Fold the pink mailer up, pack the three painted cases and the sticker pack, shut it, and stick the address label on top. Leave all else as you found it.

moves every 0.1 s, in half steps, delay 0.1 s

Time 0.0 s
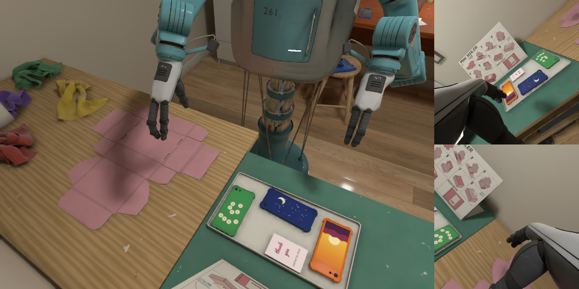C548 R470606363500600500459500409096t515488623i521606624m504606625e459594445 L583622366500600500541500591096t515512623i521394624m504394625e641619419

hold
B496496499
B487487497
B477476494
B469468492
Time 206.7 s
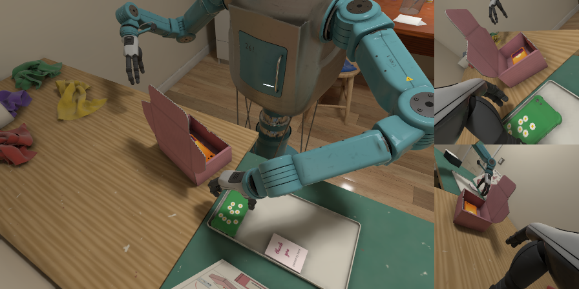C548 R421632454501597474505474404096t515488623i521602626m504606625e458628534 L506654333500600500586500449082t515502624i521405625m504405625e592591337

L509540495
L509522495e500500500
L515506492
L519502488
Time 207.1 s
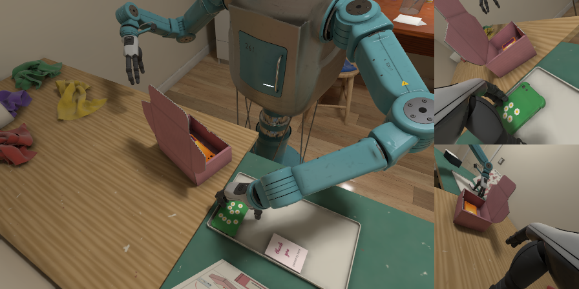C548 R421632454501597474505474404096t515488623i521602626m504606625e458628534 L509662331504600497586495449082t515502624i521405625m504404625e592593337

L515500490t500502500i500498500m500498500
L494494501505500506500
L471492511507500511500i500498500m500498500
L473510511
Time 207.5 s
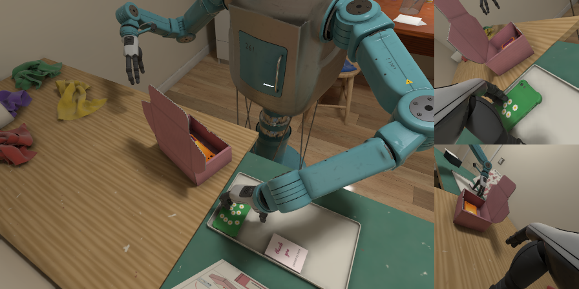C548 R421632454501597474505474404096t515488623i521602626m504606625e458628534 L511662330503600499586497449085t515503624i521403625m504403625e593593337

L491528505
L500524502500500502500
hold
L500502498
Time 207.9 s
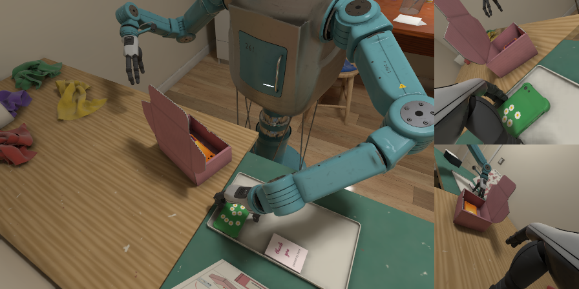C548 R421632454501597474505474404096t515488623i521602626m504606625e458628534 L508665331499600501586502449087t515504624i521402625m504402625e591596338

Lt500497500i500504500m500503500
Lt500491500i500509500m500509500
Lt500488500i500513500m500512500
Lt500488500i500512500m500512500
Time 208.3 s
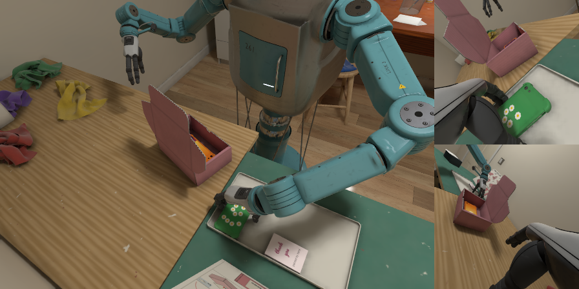C548 R421632454501597474505474404096t515488623i521602626m504606625e458628534 L508666331498600501586502450080t515501624i521406625m504405625e591596338

Lt500497500i500502500m500501500
Lt501492500i500504500m501500500
Lt501485500i500507500m500502500
Lt501483500i500510500m500504500
Lt501482500i500512500m500507500
Lt501483499
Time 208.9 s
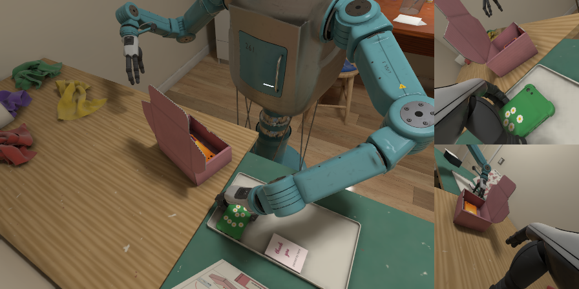C548 R421632454501597474505474404096t515488623i521602626m504606625e458628534 L508666331499600501586502450066t515494624i521413625m504412625e591596338

hold
Lm500506499
L500500500
L500488500
L500472500
L500450500
L500438502
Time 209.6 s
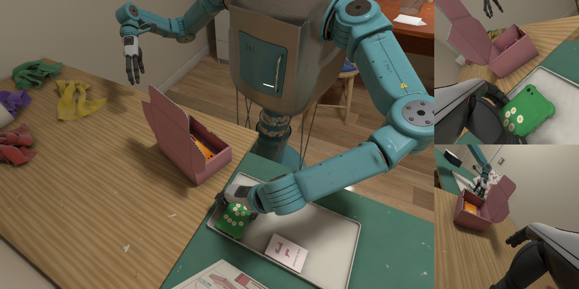C548 R421632454501597474505474404096t515488623i521602626m504606625e458628534 L508663331499600501586502449066t515494624i522413625m504413625e592595338

L500456500
hold
hold
L498500500
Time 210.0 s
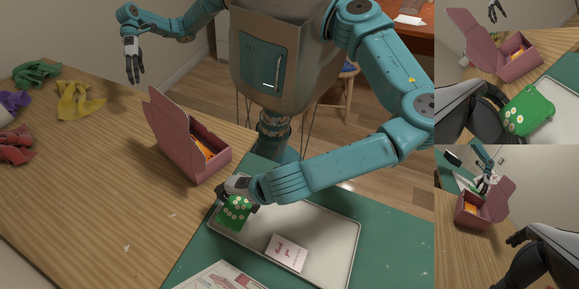C548 R421632454501597474505474404096t515488623i521602626m504606625e458628534 L508654331498600501586502450066t515494624i522413625m504413625e594591337

hold
hold
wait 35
L521484526500484500500
L542466552500468500500e578464510
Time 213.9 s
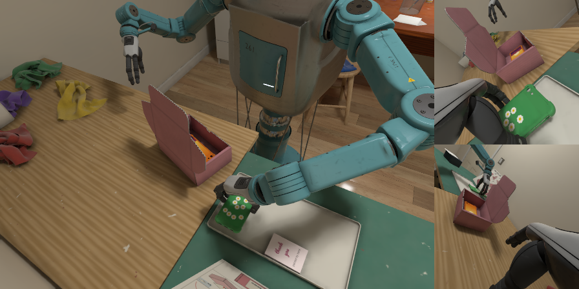C548 R421632454501597474505474404096t515488623i521602626m504606625e458628534 L508654332498600501587502451066t515494624i522413625m504413625e594591337

L551458565500462500500
L545460565500462500500
L516468569502462500500
L484474574502462500500
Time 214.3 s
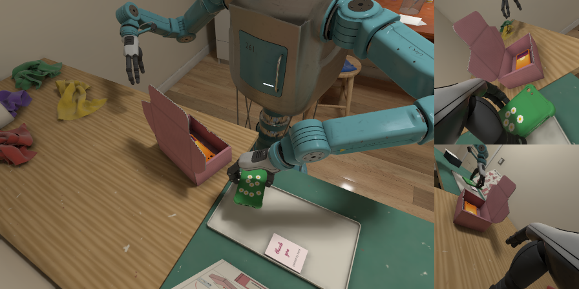C548 R421632454501597474505474404096t515488623i521602626m504606625e458627534 L518646345499600499597501477066t515494624i522413625m504413625e610584340

L464476574502462500500
L453480570502462500500
L442486561502462500500
L434492556500460502500
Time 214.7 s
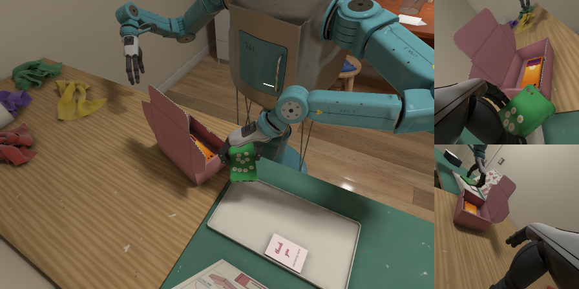C548 R421632454501597474505474404096t515488623i521602626m504606625e458627534 L510641360499600500600501504066t515494624i522413625m504413625e606584339

L427496552500460502500e386518488
L427498552500462500500e375516498
L429500552500462500500e372518510
L429502552500462502500e372522524
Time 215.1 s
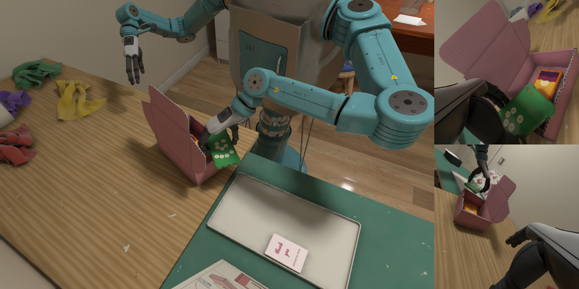C548 R421632454501597474505474403096t515488623i521602626m504606625e458628534 L495640372499600499595501533066t515494624i522413625m504413625e582589336

L429506552500462502500e377522534
L429510550500462500500e380522545
L435518545500466500500e395524552
L446532540500472500500e419526551
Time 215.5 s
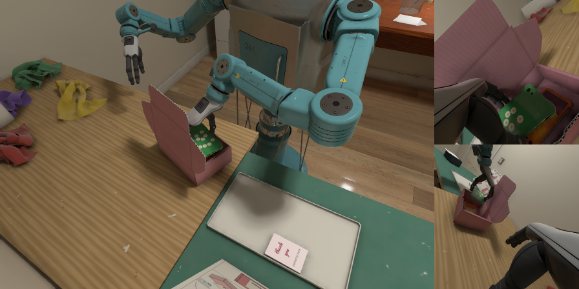C548 R421632454501597474505474403096t515488623i521602626m504606625e458628534 L480642383499600499582501558066t515494624i522413625m504413625e555593343

L469562526500484500500e456536537
L487582509e489544523
L496574500e503538512
L500550500498500502500t501487500i499509500m500504500e505524508
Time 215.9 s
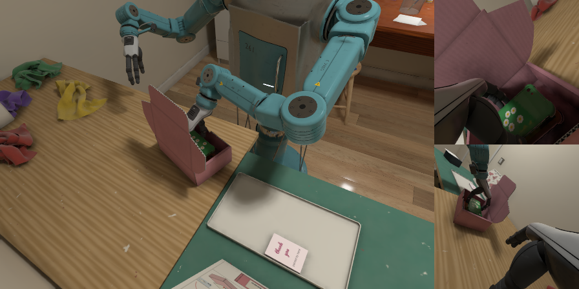C548 R421632454501597474505474403096t515488623i521602626m504606625e458628534 L473656387500600499575501566066t515494624i522413625m504413625e544601352

L502526502t500496500i500503500m500501500
Lt500501500i500499500m500499500
Lt500501500i500499500m500499500
Lt500501500i500498500m500498500
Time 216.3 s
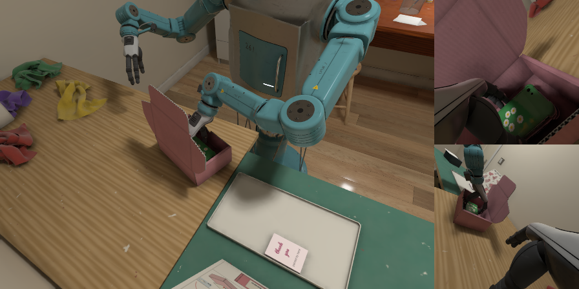C548 R421632454501597474505474404096t515488623i521602626m504606625e458628534 L474661387499600498575502566069t515496624i521412625m504412625e545604353

Lt500502500i500498500m500497500
Lt500505500i500494500m500494500
Lt500506500i500494500
Lt500504500
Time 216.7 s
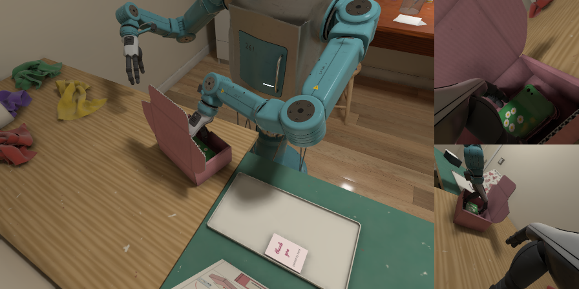C548 R421632454501597474505474404096t515488623i521602626m504606625e458628534 L474660387499600499575502566077t515499624i522408625m504407625e545604353

hold
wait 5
L500476500
L504448500
L511422495
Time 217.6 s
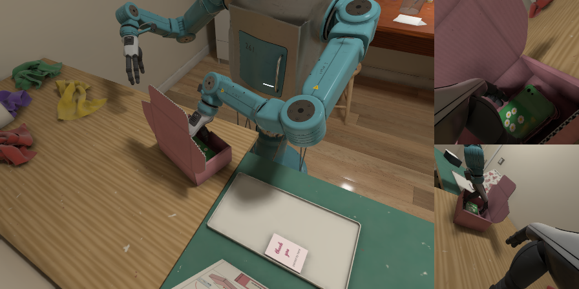C548 R421632454501597474505474404096t515488623i521602626m504606625e458628534 L474658387499600499575502566082t515502624i522405625m504405625e545603353

L521412488500502500500e513452474
L547438469500516500500e555456456
L575474447500528498500e604470440
L587492436502534498500
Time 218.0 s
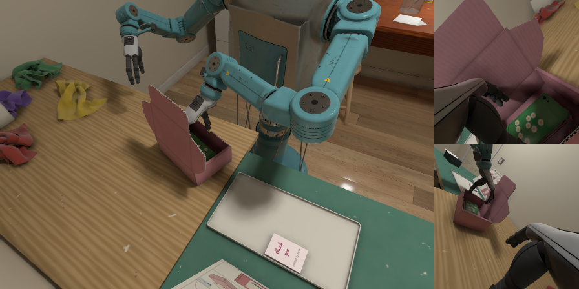C548 R421632454501597474505474404096t515488623i521602626m504606625e458628534 L479643384498600498578503562082t515502624i522405625m504405625e550595346

L587494434502536500500
L583496432500536500500
L580500427500536498500
L576504421500536498500e637468505
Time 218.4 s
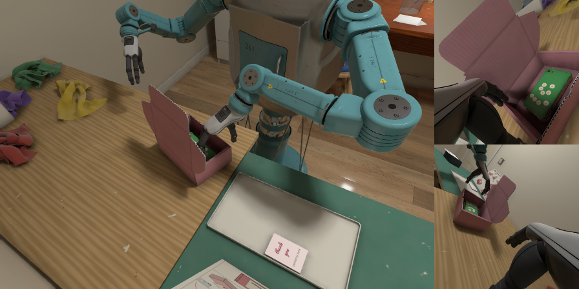C548 R421632454501597474505474404096t515488623i521602626m504606625e458628534 L497641370498600499592502540082t515502624i521405625m504405625e581590337

L571508418502536500500t500502500i500497500m500497500e625466516
L565512414502536500500t500508500i500493500m500491500
L559512411500536500500t500509499m500490500
L552514406500536500500i500494499
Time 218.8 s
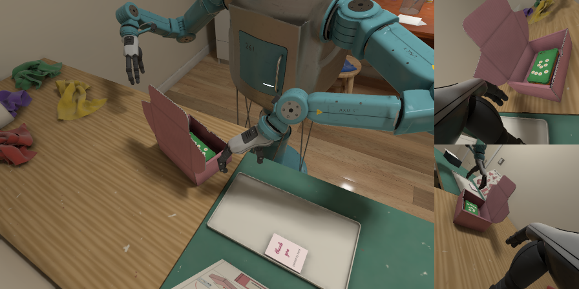C548 R421632454501597474505474404096t515488623i521602626m504606625e458628534 L513643352498600500599502514089t515505624i522401625m504402626e608584339

L546518402500536498500
L543520401500536498500
L543518401500538500500
L544518403498538500500
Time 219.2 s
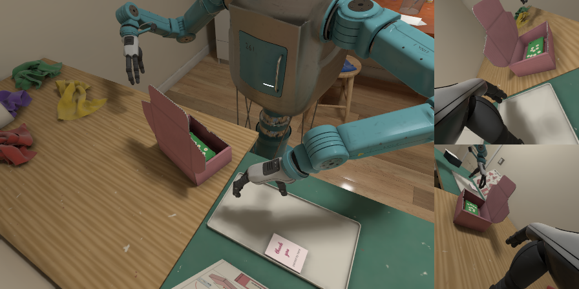C548 R421632454501597474505474404096t515488623i521602626m504606625e458628534 L523646331499600501599501488096t515511623i522396625m504395625e615583342

L542518403498538500500
L542520403500538500500
L538518409500534500500
L524510445498520500500
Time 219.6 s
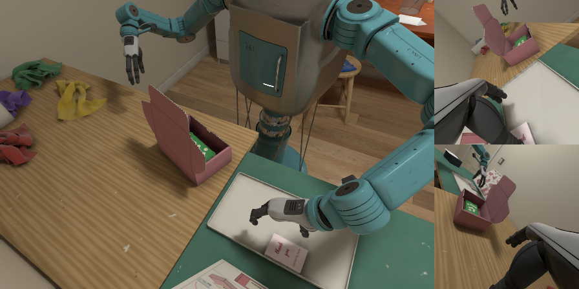C548 R421632454501597474505474404096t515488623i521602626m504606625e458628534 L532650310498600501592502461096t515511623i522395625m504395625e608587339

L510504481e485496496
L502500498498502498500
hold
hold
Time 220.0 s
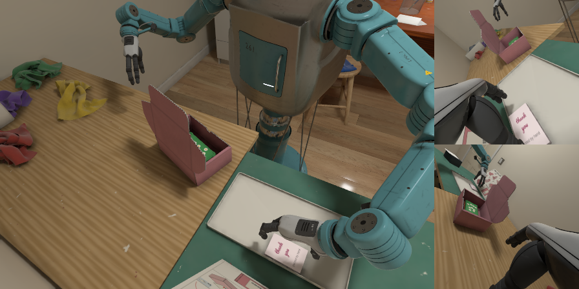C548 R421632454501597474505474404096t515488623i521602626m504606625e458628534 L535652303498600501588502452096t515511623i522395625m504395625e602588338

hold
hold
hold
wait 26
L500534500500504500500
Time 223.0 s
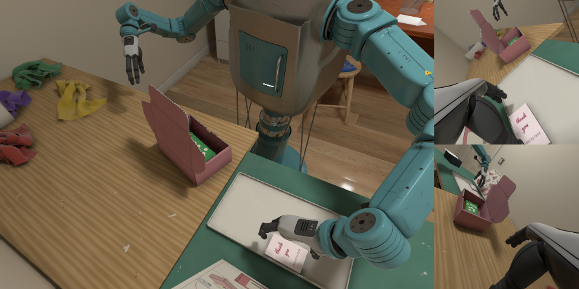C548 R421632454501597474505474404096t515488623i521602626m504606625e458628534 L535652303498600501588502452096t515511623i522395625m504395625e602588338

L500566500500510500500
L500570500
L500552498
L500528500
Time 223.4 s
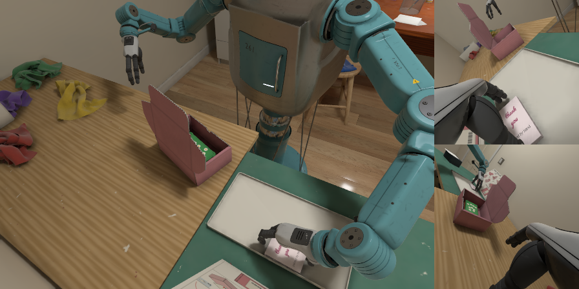C548 R421632454501597474505474404096t515488623i521602626m504606625e458628534 L535663303499600501586502448096t515511623i522395625m504395625e598593338

hold
hold
L500500500t500498501i500506501m500502500
Lt500493501i500511501m500508500
Lt500489501i500509501m500512500
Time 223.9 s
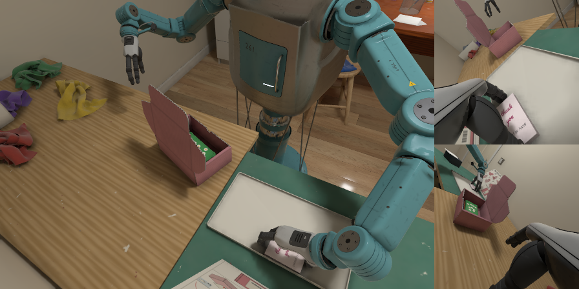C548 R421632454501597474505474404096t515488623i521602626m504606625e458628534 L535666303498600501586502448096t515511623i522397625m504395625e597594338

Lt500488501i500504500m500511500
Lt501497502i499501500m500498500
Lt501492502i499506501m500499500
Lt500487502i499511501m500502500
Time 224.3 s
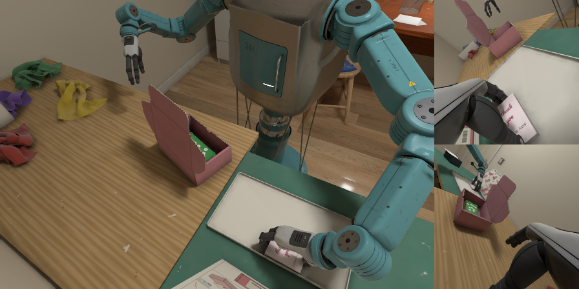C548 R421632454501597474505474404096t515488623i521602626m504606625e458628534 L535666303499600501586502448087t515506625i521403625m504403625e597594338

Lt500486502
Lt500485502i500513501m500505500
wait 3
L500498500
L500488500
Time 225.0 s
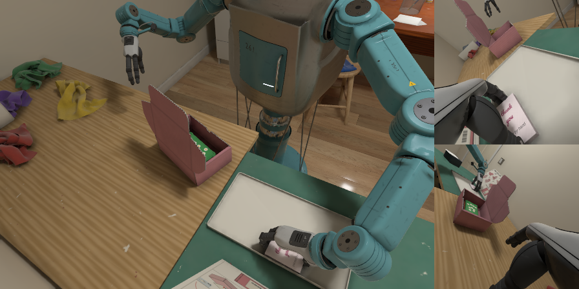C548 R421632454501597474505474404096t515488623i521602626m504606625e458628534 L535666303499600501586502448085t515504625i521405625m504403625e597594338

L500472500
L500450500
L500438500
L500456498
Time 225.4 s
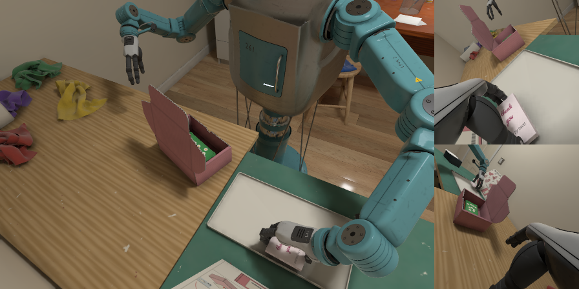C548 R421632454501597474505474404096t515488623i521602626m504606625e458628534 L535658303499600501586502448085t515504625i521405625m504403625e599592338

hold
L500500500
hold
hold
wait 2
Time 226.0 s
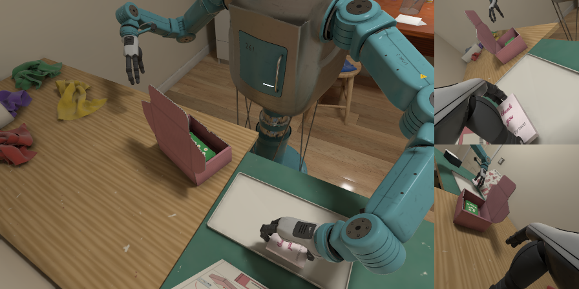C548 R421632454501597474505474404096t515488623i521602626m504606625e458628534 L535654303498600501586502448085t515504625i521405625m504403625e600590338

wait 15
Lt500487501i500513501
hold
hold
hold
hold
hold
hold
hold
hold
hold
hold
hold
hold
hold
Lt502486502
hold
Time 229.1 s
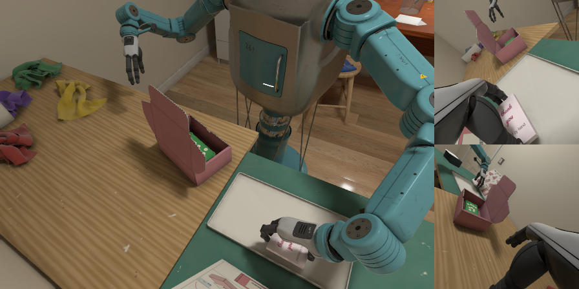C548 R421632454501597474505474404096t515488623i521602626m504606625e458628534 L535654303498600501586502448085t514505624i522406625m504404625e600590338

hold
hold
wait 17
L499498506
L485484542500502500500e522482502
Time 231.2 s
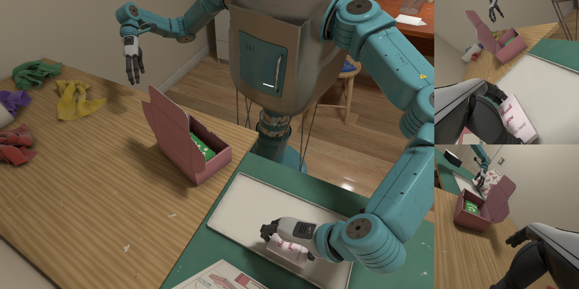C548 R421632454501597474505474404096t515488623i521602626m504606625e458628534 L535654303498600501586502448085t515505625i522406625m504404625e600590338

L471472580500504500500
L465464598500506500500
L465464600500506500500t500487502
L461470599502506500500
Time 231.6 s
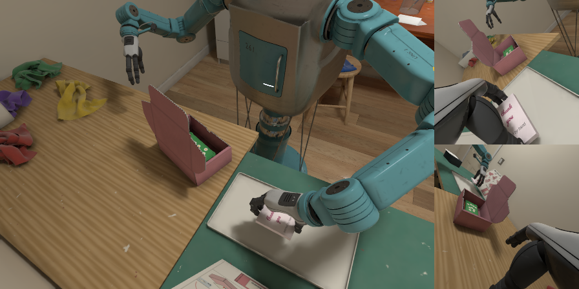C548 R421632454501597474505474404096t515488623i521602626m504606625e458628534 L529648320499600500584501446085t515505625i522406625m504404625e606586339

L457476599
L455480600502504502500e492490497
L455482600500506502500
L452484598500506500500
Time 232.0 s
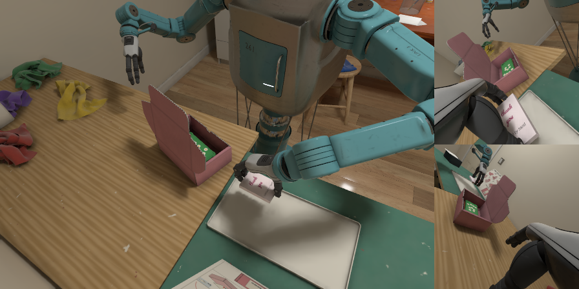C548 R421632454501597474505474404096t515488623i521602626m504606625e458628534 L520643341499600501582501443085t515505625i522406626m504404625e608584339

L446486597502506500500
L435490588502506502500
L424494579e420498487
L420494575500504500500e408494490
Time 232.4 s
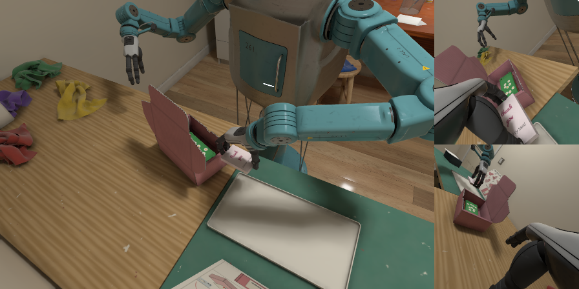C548 R421632454501597474505474404096t515488623i521602626m504606625e458627534 L508641361499600501580502440085t515505625i522406626m504404625e598584337

L418496576500506500500e403498497
L415502572500506502500e398504505
L413510568500504502500e399504511
L413514566500504500500
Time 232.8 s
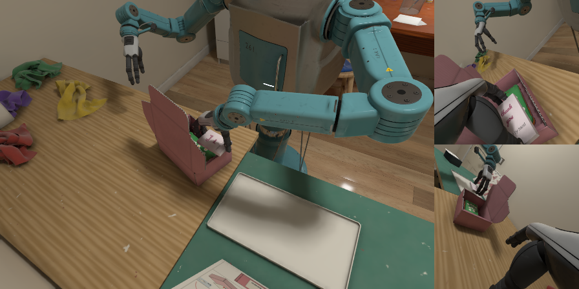C548 R421632454501597474505474403096t515488623i521602626m504606625e458627534 L490641377499600501577501437085t515505625i522406626m504404625e577584336

L416520562500504500500
L440548539500504502500
L469574513
L490572499
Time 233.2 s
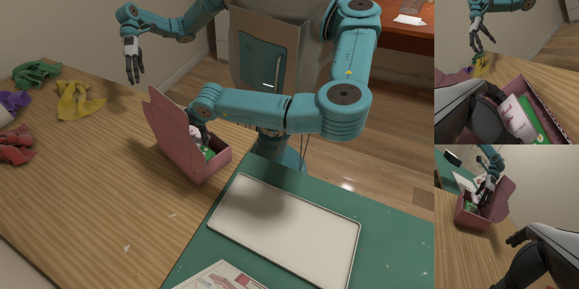C548 R421632454501597474505474404096t515488623i521602626m504606625e458628534 L475649388500600501576501434085t515505625i522406626m504404625e557587342

L498550498t500490502i499509501m500502501
L500526500t500497500i500503500m500501500
Lt500501500i500499500m500499500
Lt500501500i500498500m500498500
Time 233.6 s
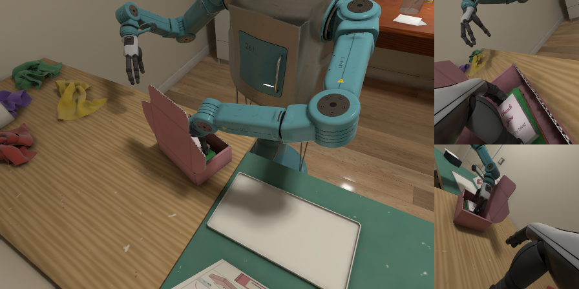C548 R421632454501597474505474404096t515488623i521602626m504606625e458628534 L474658388499600501575502434086t515506624i521405625m504404626e556594343

Lt500501500i500498500m500498500
Lt500501500i500498500m500497500
Lt500504499i500493500m500493500
Lt501504499m500493500
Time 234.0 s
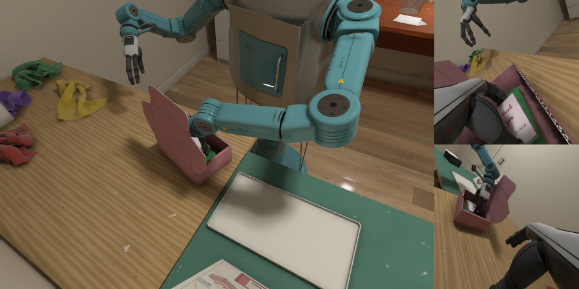C548 R421632454501597474505474404096t515488623i521602626m504606625e458628534 L474658388499600501576502434092t515508624i522402625m504401626e556594343

Li500495499
Lt500501500
hold
hold
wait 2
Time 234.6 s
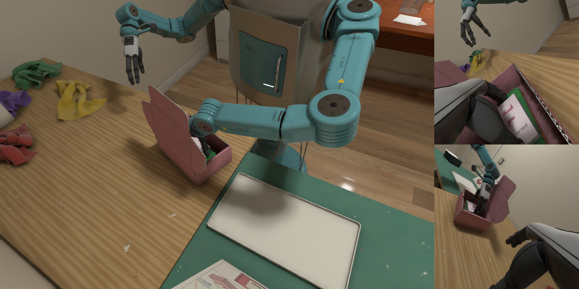C548 R421632454501597474505474404096t515488623i521602626m504606625e458628534 L474658388499600501576502435096t515511623i522395624m504395626e556594343

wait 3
R513498476498486502500t500509502i500498500m500495500 L500480500e500482496
R527498451497470506500i500493500m500490500 L504458500
R532498440497464506500t500508501m500489500 L514434496
R534498442497466506500t500505500i500499499m500495500 L525422491t500496501i499507501m500502500
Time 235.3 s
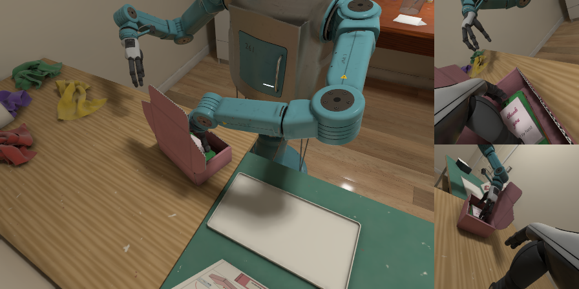C548 R425632447502596473519473406087t515495625i521596627m504599625e455627531 L475652388499600501576502435096t515511623i522395624m504395626e556591343

R534496444497466506500t500503500i500500499m500497500 L549432470502502502500t500491501i499509501m500507499
R532496442497464506500t500505501i500499500m500498500 L573454448507506505500t500494501m500510500e592484474
R532496440497464506500t500501500i500499500m500499500 L583466434507508507500t500495501i500504500m500505500e606494478
R532498442497466506500t500505500i500498500m500498500 L579468433507508507500t500498500m500504500e601496487
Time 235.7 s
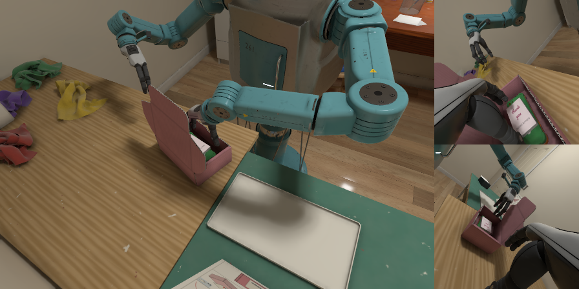C548 R432631435505596472545473415079t516500625i521594626m504595625e449627520 L486639380496600503574506433086t515505624i521404625m504403625e569585338

R532498442497466506500t500511500i500493501m500496500 L550474440505518511500
R532498442497466506500t500498499i500500499m499500500 L516480446502528518500m500502500
R532498442497466506500i500502499m500501500 L496486448502532520500t500499499
R532498442497466506500i500504499 L494486450502532520500t500499500i500502500m500502500
